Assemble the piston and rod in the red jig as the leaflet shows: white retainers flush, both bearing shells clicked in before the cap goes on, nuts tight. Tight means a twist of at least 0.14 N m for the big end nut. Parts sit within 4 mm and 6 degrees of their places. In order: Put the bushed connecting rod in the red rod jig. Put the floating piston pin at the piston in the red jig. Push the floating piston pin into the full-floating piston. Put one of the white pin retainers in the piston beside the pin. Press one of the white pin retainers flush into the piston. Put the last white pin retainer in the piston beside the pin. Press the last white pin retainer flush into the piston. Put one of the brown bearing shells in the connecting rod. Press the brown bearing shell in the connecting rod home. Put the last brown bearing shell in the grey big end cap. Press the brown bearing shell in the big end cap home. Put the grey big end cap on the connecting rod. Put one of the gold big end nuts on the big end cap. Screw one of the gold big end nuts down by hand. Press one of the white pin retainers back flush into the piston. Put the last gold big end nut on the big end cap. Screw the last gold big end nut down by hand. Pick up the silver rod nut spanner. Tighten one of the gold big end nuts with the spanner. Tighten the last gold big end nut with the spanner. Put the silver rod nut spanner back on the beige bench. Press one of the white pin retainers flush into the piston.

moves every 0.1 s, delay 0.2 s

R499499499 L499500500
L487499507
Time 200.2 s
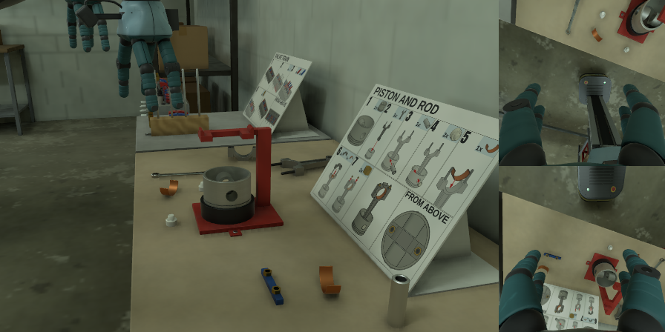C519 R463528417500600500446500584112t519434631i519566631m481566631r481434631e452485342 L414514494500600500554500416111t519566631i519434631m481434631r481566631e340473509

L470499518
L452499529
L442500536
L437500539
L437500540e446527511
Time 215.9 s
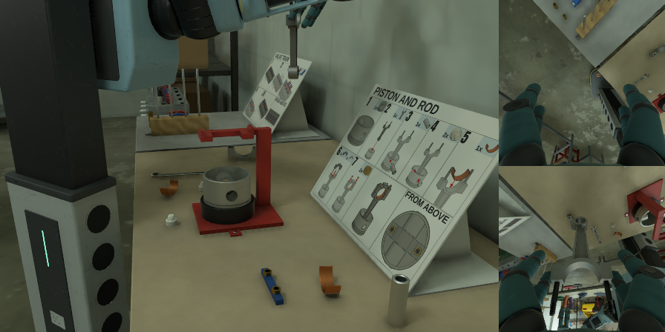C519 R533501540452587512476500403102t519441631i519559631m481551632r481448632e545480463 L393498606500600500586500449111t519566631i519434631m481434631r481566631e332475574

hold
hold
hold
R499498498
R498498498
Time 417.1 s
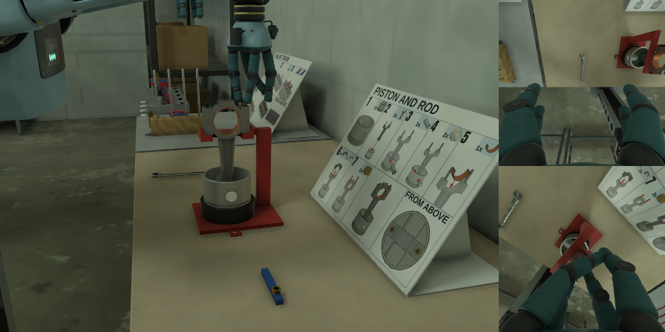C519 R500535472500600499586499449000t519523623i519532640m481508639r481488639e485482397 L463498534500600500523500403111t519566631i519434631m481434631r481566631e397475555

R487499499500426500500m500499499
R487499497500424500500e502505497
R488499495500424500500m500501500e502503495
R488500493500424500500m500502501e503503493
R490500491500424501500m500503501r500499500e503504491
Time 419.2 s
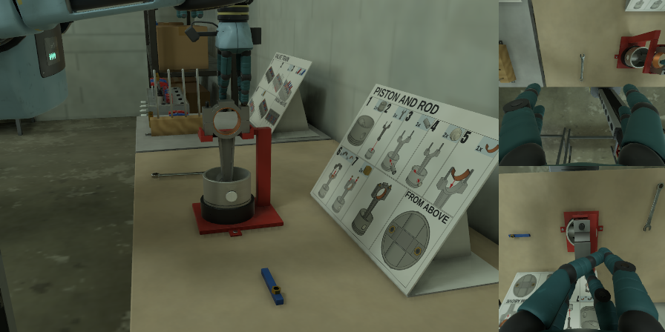C519 R493536468500600500487500599000t519523623i519532639m481512640r481489640e488486391 L463498534500600500523500403111t519566631i519434631m481434631r481566631e397475555

R505503509500574500500
R507502508500577500500t500506496
R508501507501577500500t500506495m500494499
R508500505501577500500i500487499m500494499r500504499e497497510
R508500504501577499500i500487500m500494499e497495508
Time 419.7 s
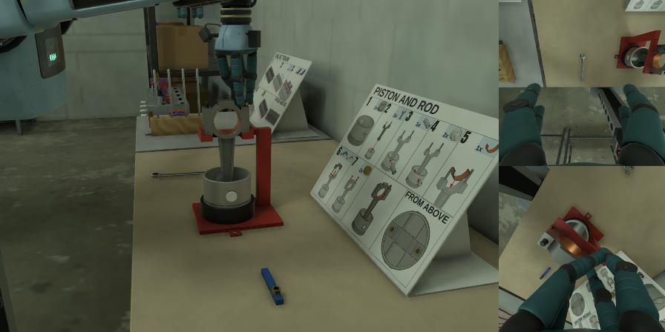C519 R495537471500600499565500576000t519523623i519532639m481514640r481488640e487485395 L463498534500600500523500403111t519566631i519434631m481434631r481566631e397475555

R510500503501577499500r500504499e497494505
R511501501500577499500e497495504
R511501498501577500500i500487499m500496499
R509501497501565500500m500497499r500504499
R507501498501544499500m500497499
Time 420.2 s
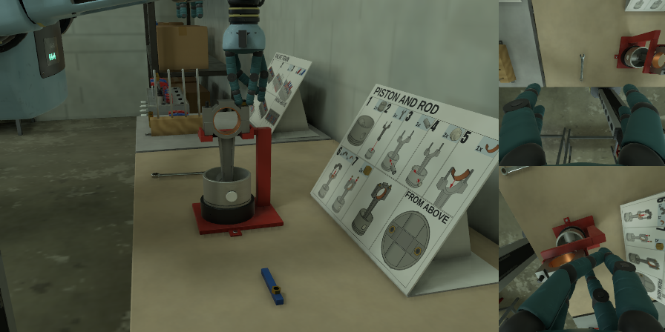C519 R498537472500600499599500485000t519523623i519532639m481511640r481489639e485483397 L463498534500600500523500403111t519566631i519434631m481434631r481566631e397475555

R504499499m500495498
R503495500r500505499
R500493501501491499500
R496494502501468500500m500497499r500506499
R491496502500446500500i500487498m500498500r500505499e499500502
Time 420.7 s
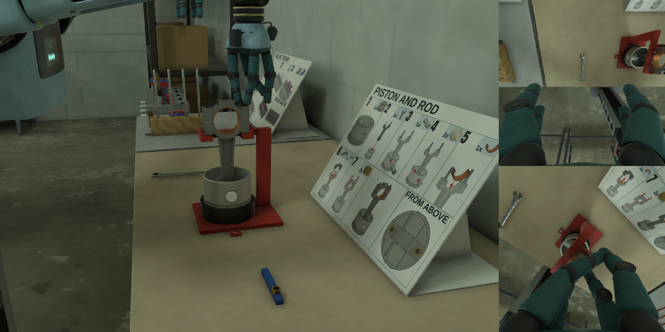C519 R500536472500600499581499441000t519523623i519532639m481508639r481488640e485483397 L463498534500600500523500403111t519566631i519434631m481434631r481566631e397475555

R488498501500432500500t500506496m500499500e500502501
R487498499500426500500e501503500
R487499497500424500500t500506495m500501501e502505497
R488500494500424500500i500487499r500499500e503505495
R489500493500424500500i500487500m500502501r500498501e503505493
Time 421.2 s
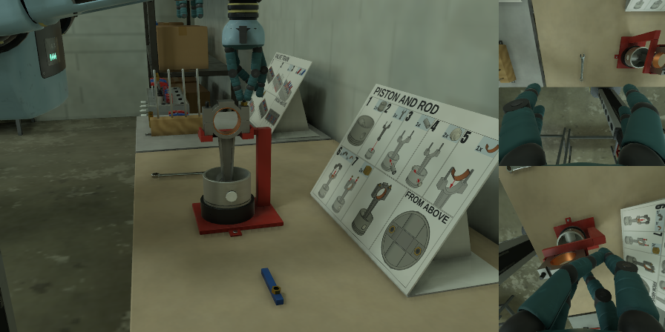C519 R497535473501600500598499521000t519523624i519532639m481507639r481492639e486483397 L463498534500600500523500403111t519566631i519434631m481434631r481566631e397475555

R490500491500424500500t500505495r500497501e503504491
R492500489500424501500m500502500e504506490
R494500488500423501500m500502500e504506490
R496499487500423501500m500503500r500499500e504506489
R498500488500435500500m500501500r500499500e503505492
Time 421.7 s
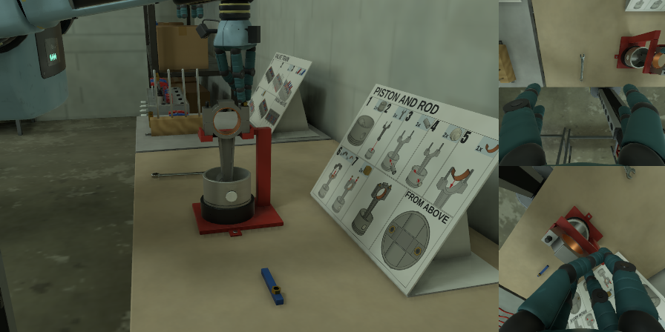C519 R494535470501600501543499590000t519523623i519532639m481510640r481490640e487484394 L463498534500600500523500403111t519566631i519434631m481434631r481566631e397475555

R499500491500458500500m500499500
R499502495
R499506498499492500500r500501500
R499508501499509500500i500487499r500501500
R499506504500533500500
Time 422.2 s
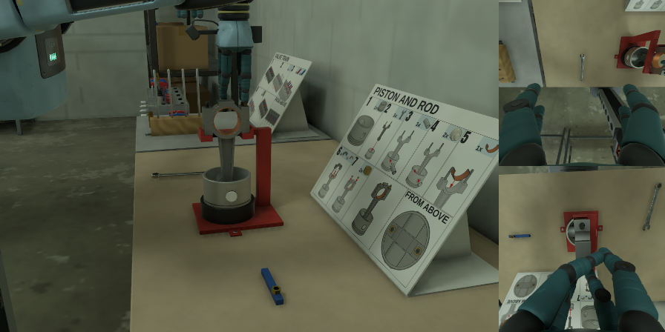C519 R493535467500600501478499598000t519522623i519532639m481511640r481489640e488486390 L463498534500600500523500403111t519566631i519434631m481434631r481566631e397475555

R500504507500555500500t500506495i500487498m500499500
R502503508500569500500r500503499e497498512
R504503509500574500500r500504499e496496513
R506501508500577500500i500488499r500503499e496495512
R507500507500577500500r500501499e496496512
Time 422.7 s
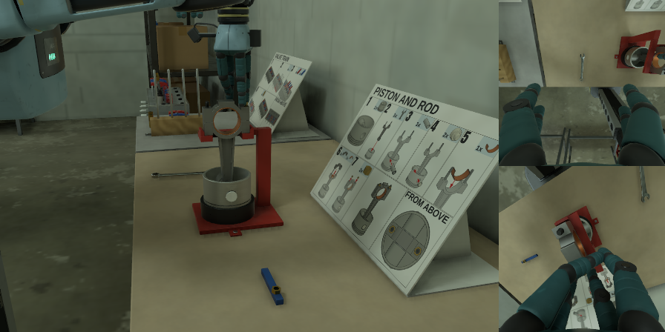C519 R493537470500600500530500595000t519523623i519531639m481516641r481488640e487487393 L463498534500600500523500403111t519566631i519434631m481434631r481566631e397475555

R508500506501577500500m500495499r500502499e496494509
R509500505501576499500i500488500
R510500502501576499500t500506494r500503499
R511500500500577499500m500494498
R511500498500577500500m500494498r500502500
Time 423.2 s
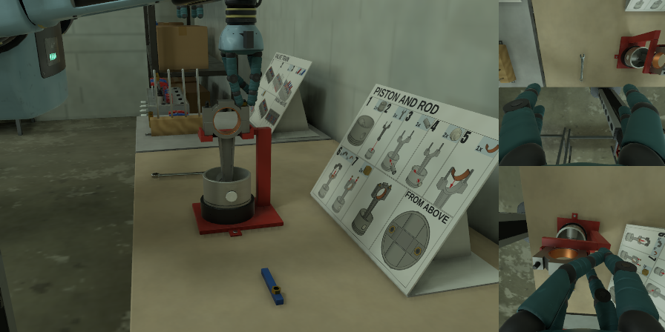C519 R497537472500600499597500525000t519523623i519532639m481513640r481489639e486484397 L463498534500600500523500403111t519566631i519434631m481434631r481566631e397475555

R509500498501565500500m500494498r500503500e499496500
R506501498501543499500e500497499
R504499499t500506495m500497499e500497500
R502495499i500488499r500503500e500497501
R500493501501490499500m500498500e499496500
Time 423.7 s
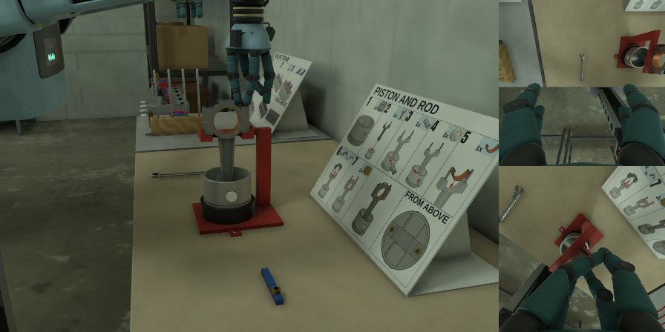C519 R500537472500600499582500442000t519522623i519532639m481509639r481488640e485483397 L463498534500600500523500403111t519566631i519434631m481434631r481566631e397475555

R496494502501467500500
R491496502500445500500t500507495r500504499
R488498501500432500500m500500501r500506499
R487498499500426500500t500507495m500502501e501505499
R487499497500424500500i500488498r500500499e502505498
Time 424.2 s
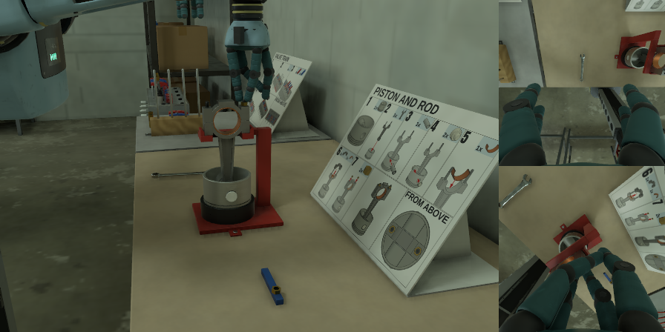C519 R499535473500600499598499481000t519522624i519531639m481508639r481491640e485483397 L463498534500600500523500403111t519566631i519434631m481434631r481566631e397475555

R488500495500424500500r500498500e502503495
R489500493500424500500m500501500r500496501e503504493
R491500490500424500500m500502500r500496501e504505491
R492499489500423501500i500488499e504506490
R494499488500423501500i500488500e503504490
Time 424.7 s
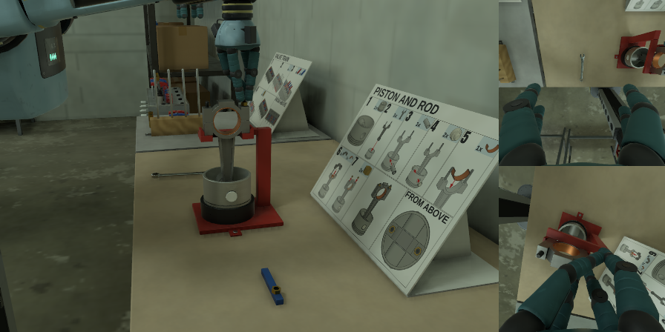C519 R495535472501600500575499566000t519523623i519532639m481510640r481491640e486484396 L463498534500600500523500403111t519566631i519434631m481434631r481566631e397475555

R496500487500423501500m500501500
R498500488500436500500t500506494r500499500
R499500491500458500500
Rt500506495
Rt500506495m500499500
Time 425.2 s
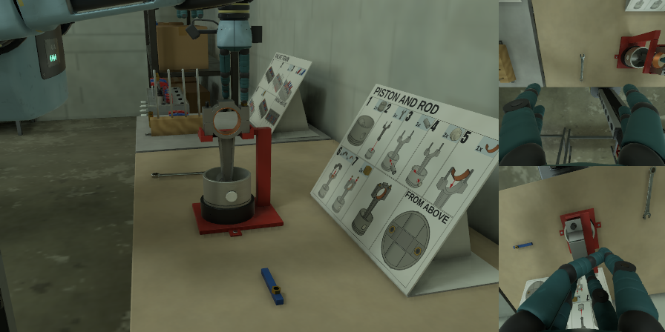C519 R493535468500600501489499599000t519523623i519532639m481512640r481489640e488486391 L463498534500600500523500403111t519566631i519434631m481434631r481566631e397475555

R499499499499497500500
hold
hold
Rt500506495i500487499m500501500
R499502498
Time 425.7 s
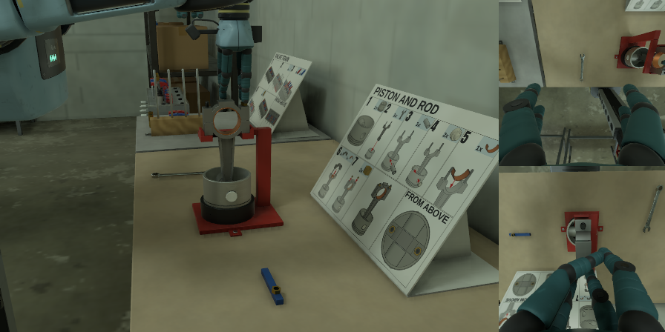C519 R493535467500600500476500597000t519522623i519532639m481512640r481488640e488486391 L463498534500600500523500403111t519566631i519434631m481434631r481566631e397475555

R499506498
R499508500501512500500i500487498
R499506504501534500500m500499500
R500504507500555500500t500506496m500499500e498499509
R502503509500568500500t500506495i500488499e496494512
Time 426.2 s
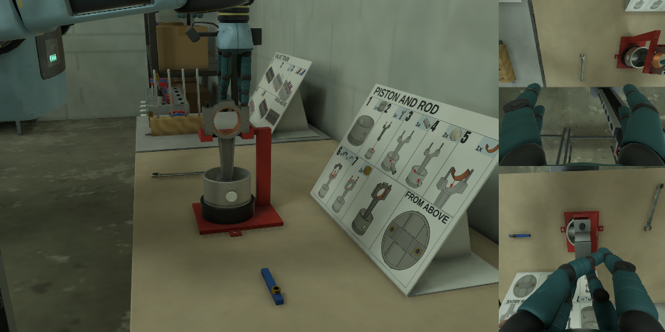C519 R493536467500600500481500598000t519522623i519531639m481514640r481488640e488487391 L463498534500600500523500403111t519566631i519434631m481434631r481566631e397475555

R504502509500574500500r500501500
R506501508500577500500
R507500507500577500500i500488500m500496499
R508500506500577500500
R508500505501577499500m500496499e497496509
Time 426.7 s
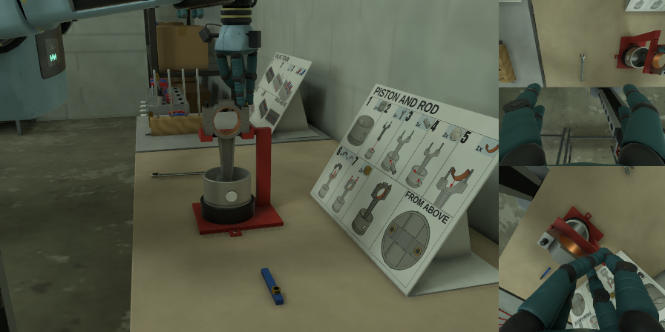C519 R495537471500600500572500569000t519523623i519532639m481515641r481488640e486485395 L463498534500600500523500403111t519566631i519434631m481434631r481566631e397475555

R509500503501577499500i500487499m500494498r500502499e498495507
R510500501501577499500e498494502
R511500498501577499500m500495499r500500499e499496501
R509501498501565500500m500498499r500501499e500499500
R506502498501543500500r500503499e500498499
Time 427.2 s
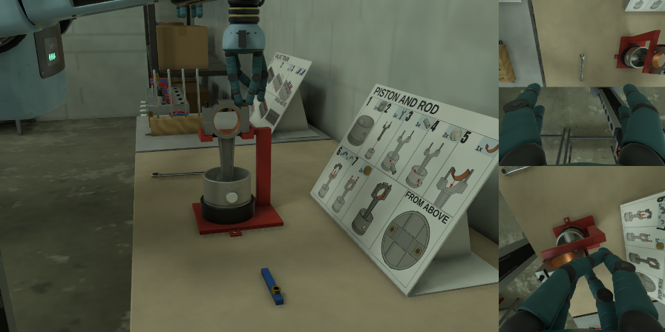C519 R499537472500600499599499485000t519522623i519532639m481510639r481489640e486484397 L463498534500600500523500403111t519566631i519434631m481434631r481566631e397475555

R504499499m500498500r500499500e500498500
R502495499500509499500i500488498m500499500
R500493500500491499500m500500501
R495494502500467499500t500506496m500497499
R491496502500446500500t500506495m500498500r500506499
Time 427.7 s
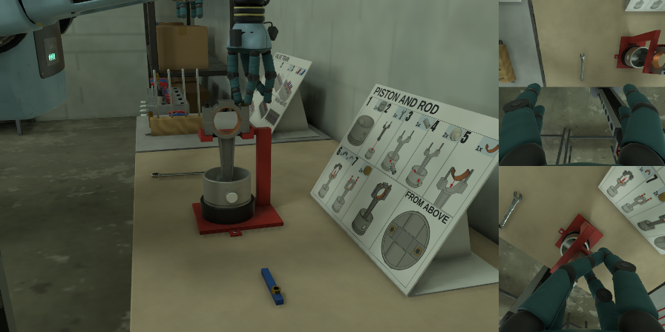C519 R501536472500600499582499442000t519523623i519531639m481510639r481486640e485483397 L463498534500600500523500403111t519566631i519434631m481434631r481566631e397475555

R488497501501432500500i500488499m500500499
R487498499500426500500i500488500m500502501r500504500e501503499
R487499497500424500500r500501500e502504498
R488500495500424500500i500487500r500498501e502502495
R489500493500424501500e503505493
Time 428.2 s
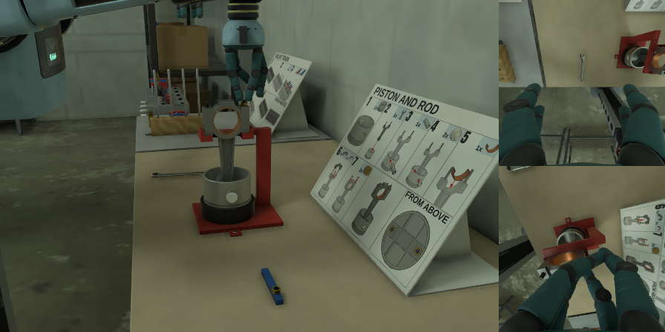C519 R497535473501600500599499511000t519523623i519532639m481509639r481491639e486484397 L463498534500600500523500403111t519566631i519434631m481434631r481566631e397475555

R490500490500424501500i500487499e503503491
R492499489500424501500m500501500
R494499488500424500500
R496499487500423500500m500502500
R498500488500435500500
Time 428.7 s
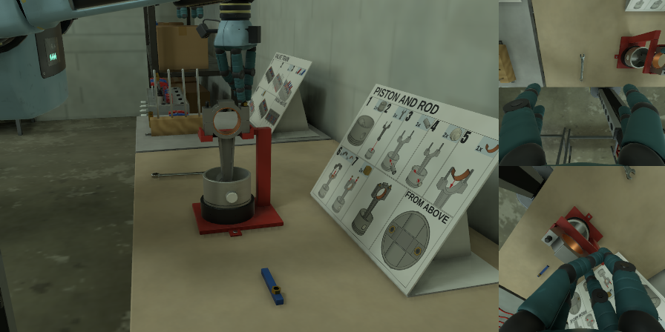C519 R494535470500600501543499590000t519523623i519532639m481511640r481489640e487485394 L463498534500600500523500403111t519566631i519434631m481434631r481566631e397475555

R499500492500457500500m500501500
R499502495t500506496
R499506497i500487498m500499500
R499508500499510500500m500498500e499499503
R499507504499533500500t500506495m500499500
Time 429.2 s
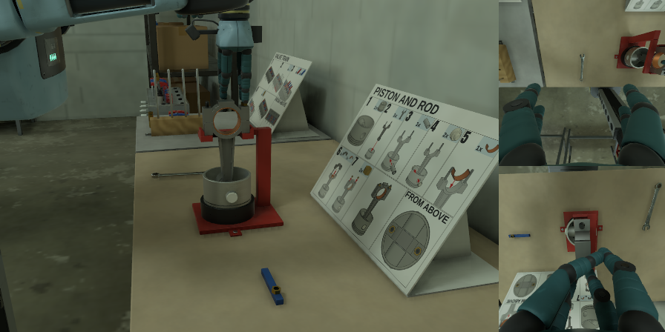C519 R493535467500600501477499597000t519522624i519532639m481512640r481489640e488487390 L463498534500600500523500403111t519566631i519434631m481434631r481566631e397475555

R500504507500555500500i500488499m500497499r500499500
R502502509500568500500t500506495
R504501509500574500500t500505494i500487500m500495499e496496512
R506501508500577500500i500487500m500494499r500502499e496495512
R507500507500578500500r500503499e496496511
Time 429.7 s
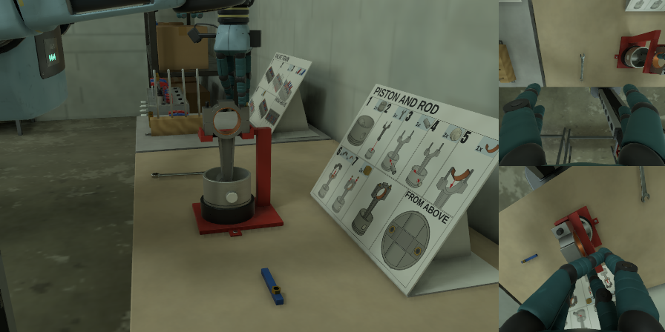C519 R494537470500600500539500592000t519523623i519532639m481515640r481487640e487487394 L463498534500600500523500403111t519566631i519434631m481434631r481566631e397475555

R508500506501578500500t500506495m500493498r500504499e497497510
R508500505501577499500i500488499m500493498e497497509
R509500503500577499500m500493498r500502500e497496506
R510500500500577499500t500507495m500494499e498497504
R511500498501578500500m500493498r500504499e499496501
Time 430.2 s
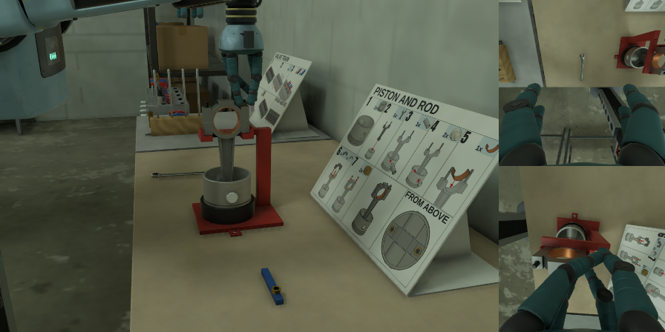C519 R497537472500600499597500525000t519522623i519531639m481512640r481489639e486485396 L463498534500600500523500403111t519566631i519434631m481434631r481566631e397475555

R510501498501566499500r500502500
R507501499501544499500m500495499
R504499500i500488498m500494499
R503496501m500495499
R502489501m500498500r500505499
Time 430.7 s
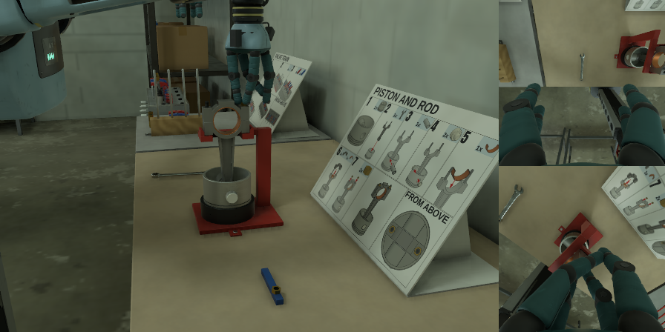C519 R500537472500600499583500445000t519522624i519532639m481507639r481488640e485483397 L463498534500600500523500403111t519566631i519434631m481434631r481566631e397475555

R501482500i500488499m500500501r500506499
R499475499
R498471498m500503500r500500499
R498474498i500488500m500503500
Rt500506494m500504501r500498500
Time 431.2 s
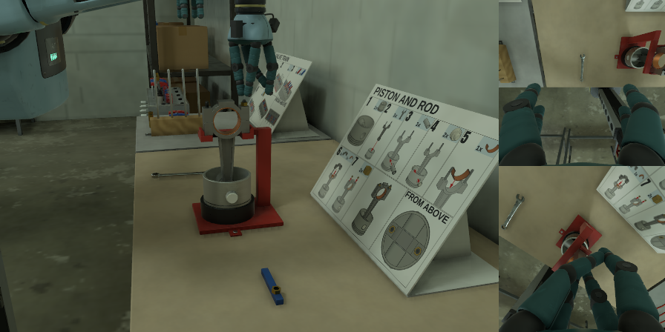C519 R501531472500600499581499441000t519523623i519532639m481507639r481492639e485482397 L463498534500600500523500403111t519566631i519434631m481434631r481566631e397475555

R499491499r500498500
Rt500506495
Ri500487499m500502500r500498500
Rr500499500
hold
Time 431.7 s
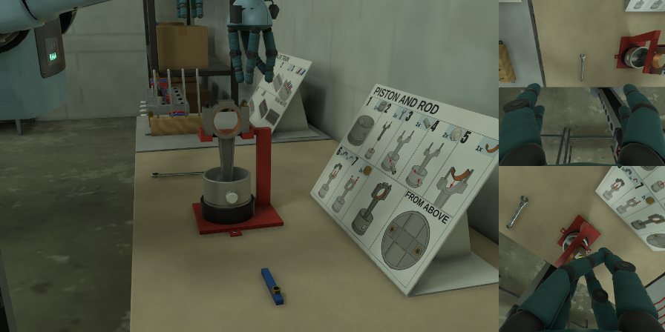C519 R501526472500600499581499441000t519522623i519532639m481511640r481490640e484479398 L463498534500600500523500403111t519566631i519434631m481434631r481566631e397475555

Rt500502498i500491499m500504500r500497500
Rt500485509i500504500m500517501r500483501
Rt500456518i500524497m500536498r500463499
Rt500430513i500539492m500547492r500452493
Rt500421498i500537491m500541490r500458491
Rt500445491i500523492m500527491r500473491
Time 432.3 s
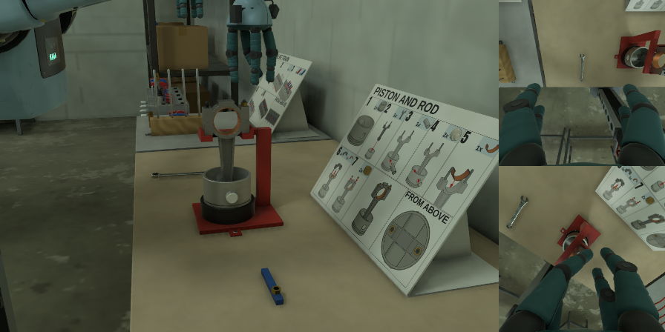C519 R501526472500600499581499441028t519497637i519541639m481532641r481469641e484479398 L463498534500600500523500403111t519566631i519434631m481434631r481566631e397475555

Ri500508495
Rt500492496i500501498
Rt500499500
R499498497499495501500t500513500i500487500m500489499r500511499
R499495495498487501500t500513500i500487500m500488500r500512500
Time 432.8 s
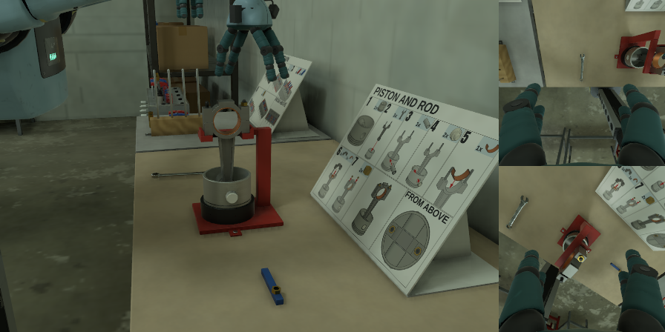C519 R501526472500600499581499441112t519431631i519569630m481566631r481435631e484479398 L463498534500600500523500403111t519566631i519434631m481434631r481566631e397475555

R499492491496474502500i500488500m500489500r500511500
R499489487494460503500t500507499i500489500m500489500r500511500
R499488484491449503500t500509500i500488500m500489500r500511500e496494505
R499489483489443502500t500510500i500488500m500489500r500511500
R499491482488441500500t500510500i500488500m500489500r500511500
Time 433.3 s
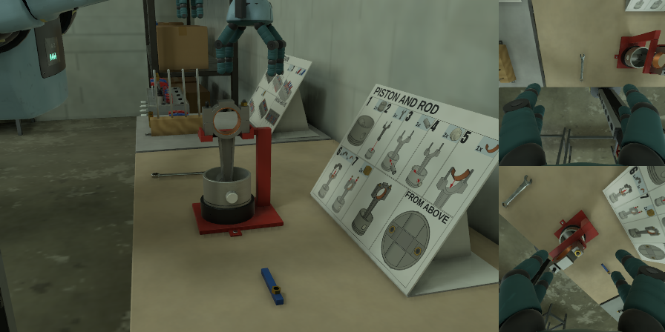C519 R501524470499600495594499466092t519446632i519554631m481552631r481449631e484479398 L463498534500600500523500403111t519566631i519434631m481434631r481566631e397475555

R498494482489440499500t500510499i500487500m500489499r500511499
R498496482489440497500t500510499i500487500m500489499r500511499e498486492
R498498481489440496500t500511500i500488500m500489500r500512500e499483486
R498498481490440494500t500512500i500488500m500489500r500511500e500483480
R497499480491440493500t500511500i500495500m500495500r500505500e503488474
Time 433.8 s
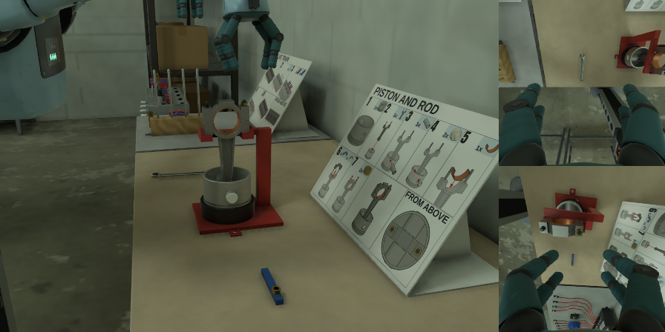C519 R501521463510598483590498543058t519461631i519536631m481536631r481464631e484476397 L463498534500600500523500403111t519566631i519434631m481434631r481566631e397475555

R498499480493440492500t500505500i500495500m500495500r500505500e505493467
R498500480494440491500t500503499i500495499m500494499r500505499e506496460
R498500480496440490500t500513497i500478494m500477494r500522494e506499454
R498500479497440489500t500506499i500492499m500492499r500508499
R498500479499440489500t500499501i500503501m500503501r500497501
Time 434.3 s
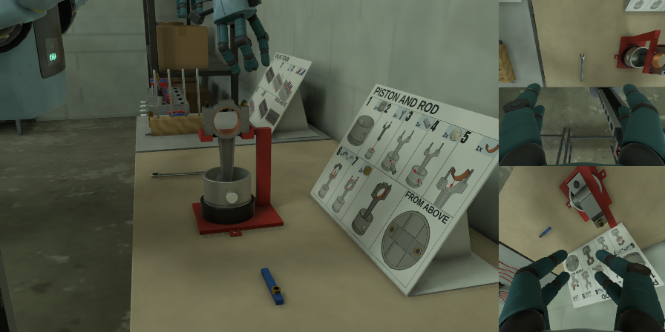C519 R501521456532594491531499595037t519473631i519526631m481526631r481474631e485471386 L463498534500600500523500403111t519566631i519434631m481434631r481566631e397475555

R498500479501440489500
R499501479503440489500
R499503478505439490500
R500510478507439491500
R500518478508439492500
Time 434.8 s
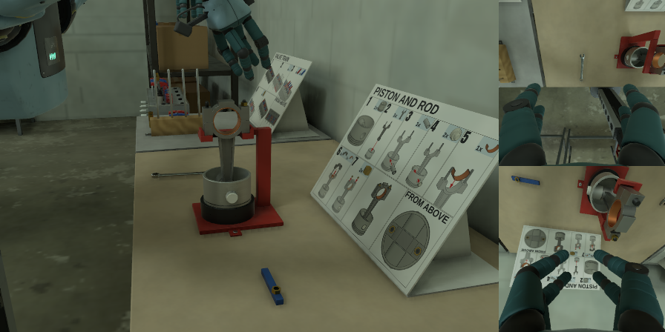C519 R501521450541588523453499588034t519474631i519525631m481525631r481475631e486474364 L463498534500600500523500403111t519566631i519434631m481434631r481566631e397475555

R501532479509442493500
R502549481510445495500
R502565484509453496500
R502575487508463498500
R501581490506472498500e493536493
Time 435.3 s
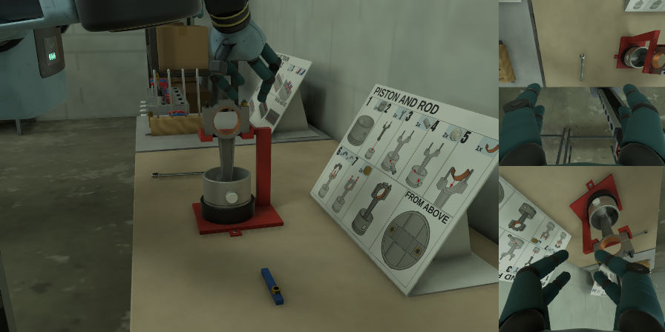C519 R501534443513580558403499523036t519474631i519526631m481526631r481474631e478494336 L463498534500600500523500403111t519566631i519434631m481434631r481566631e397475555

R500583491504478499500
R500584493504481499500
R499584493503482500500
R499580497503484500500
R497571503502487500500e505533521
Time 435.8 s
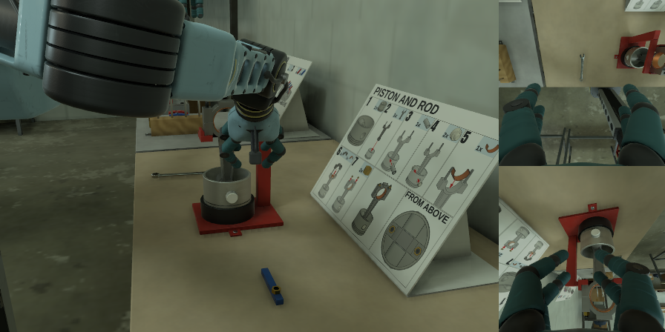C519 R502566440493576565401499490036t519474631i519526631m481526631r481474631e476508335 L463498534500600500523500403111t519566631i519434631m481434631r481566631e397475555

R496556509501491500500
R495539512501495499500
R496524511500497499500
hold
hold
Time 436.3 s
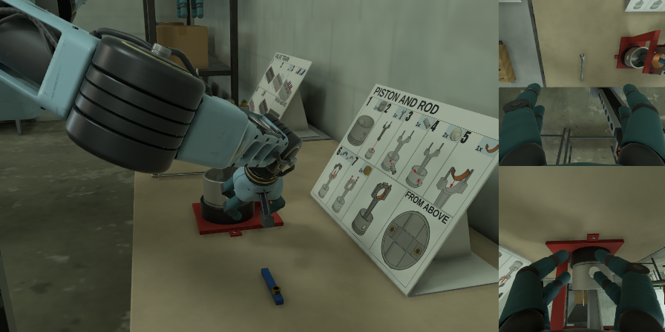C519 R501586442484574565403499477036t519474631i519526631m481526631r481474631e478517341 L463498534500600500523500403111t519566631i519434631m481434631r481566631e397475555

hold
hold
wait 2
R499499501
R499499502
R498499504
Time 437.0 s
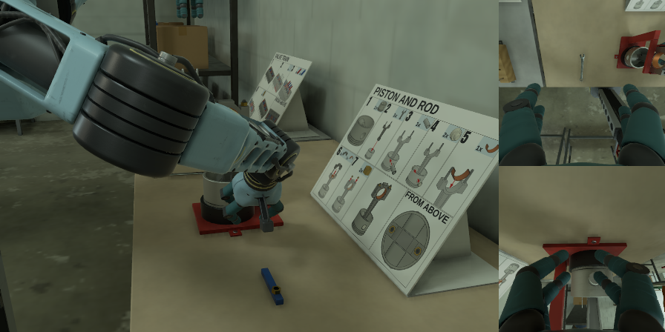C519 R500588443484574565403500477036t519474631i519526631m481526631r481474631e478519343 L463498534500600500523500403111t519566631i519434631m481434631r481566631e397475555

R498500505
R498500506
R498500507
R498499507
R498499507
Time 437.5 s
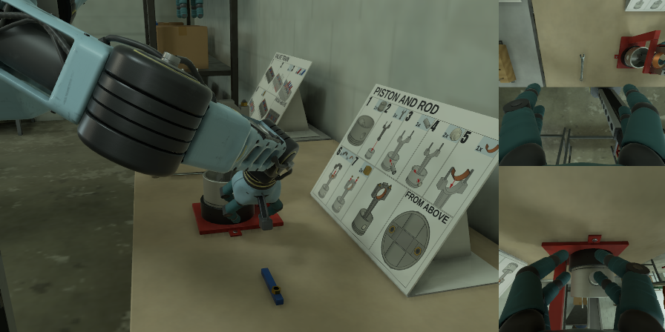C519 R500588445484574565403500477036t519474631i519526631m481526631r481474631e479519344 L463498534500600500523500403111t519566631i519434631m481434631r481566631e397475555

R498499506
R498499506
R498499506
R499499505
hold
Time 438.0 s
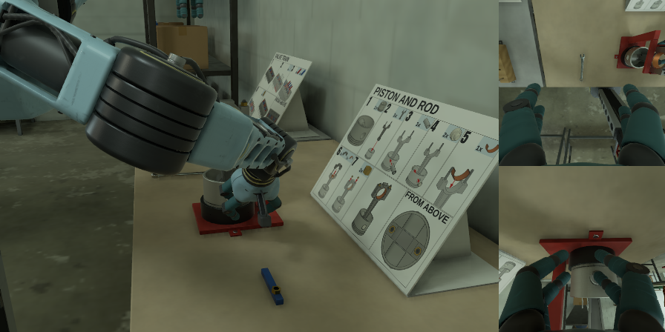C519 R500588448484574565403500477036t519474631i519526631m481526631r481474631e480520346 L463498534500600500523500403111t519566631i519434631m481434631r481566631e397475555

hold
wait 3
R500498495t500504499i500494499m500494499r500505499
R501496489t500516495i500477492m500477492r500523492
R503494478499501500500t500528488i500460479m500460479r500540479
R505492466496504499500t500533482i500455469m500455469r500545469e493486478
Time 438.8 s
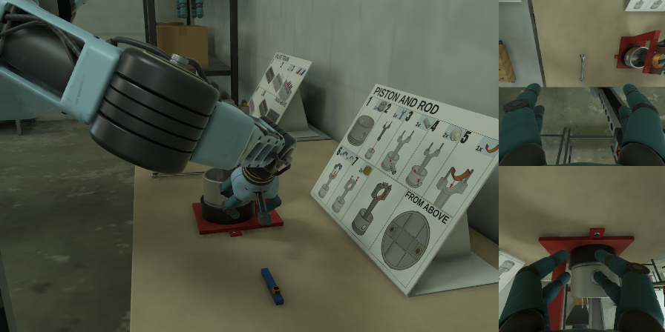C519 R500588449484574565403500477032t519476631i519524631m481524631r481476631e480520346 L463498534500600500523500403111t519566631i519434631m481434631r481566631e397475555

R507493449487510498500t500490504i500514505m500514505r500486505
R509495433478516497500t500485506i500521509m500518507r500482507
R510498422470521498500
R511499417466523499500i500513504
R511500416464525501500
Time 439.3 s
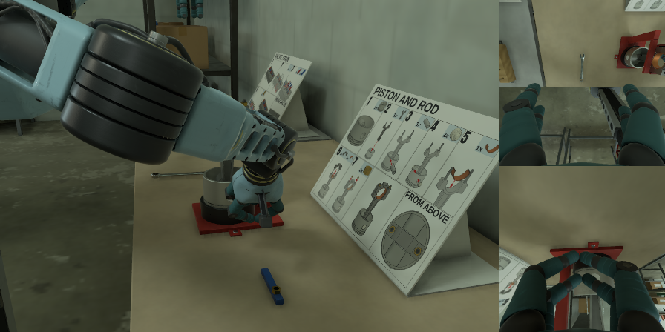C519 R502586435491581558401500485009t519485629i519510627m481512628r481488627e477514338 L463498534500600500523500403111t519566631i519434631m481434631r481566631e397475555

R512501417464525502500e493480487
R511506424467523504500t500501500m500500501r500500501
R510511434471520505500m500499500
R507516454479514504500m500499500
R504518472
